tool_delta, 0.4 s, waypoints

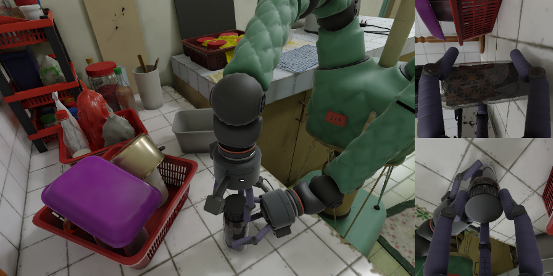R 33 401 308, 0 100 0, -100 0 -9, 51. L 16 484 316, -96 17 -22, 3 85 52, 78. Camera 1232, -4 59 81, 100 7 0

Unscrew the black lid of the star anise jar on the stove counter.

R500500501499499479480 L499500500500500500481
